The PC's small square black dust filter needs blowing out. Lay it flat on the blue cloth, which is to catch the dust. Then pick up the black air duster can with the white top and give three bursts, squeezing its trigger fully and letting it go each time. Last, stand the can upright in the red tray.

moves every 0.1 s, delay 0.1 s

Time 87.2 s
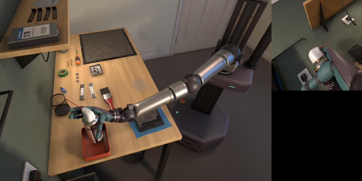C547 R445647342449486415427454551096t529475617i524628612m501611622r486610621l476600604e570648403

R505502513495500492500m501500501r500501500l499506497
R508502517496500493500m502500502r501501500l499507496
R511502523496500494500m502500502l498506497
R515501529497500495500m502500501l498503498
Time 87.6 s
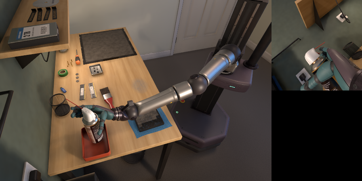C547 R447649347448487415423464553096t531475617i524628612m502612624r487611620l475604602e576643396

R519499536498500496500l497502499e523480481
R523496541e521479483
R525491543499500499500e520477486
R526488543
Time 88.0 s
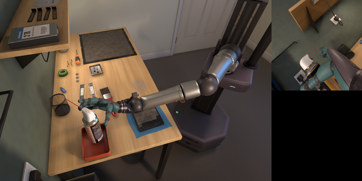C547 R453648359448487416422468554096t531475617i524628612m504612624r487611621l471607600e584635389

R524483540
R522481536
R518483527
R513485520
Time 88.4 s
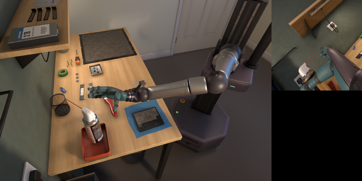C547 R461643373447487416422469554096t531475617i524628612m504612624r487611621l471607601e590628387

R508490511
hold
hold
hold
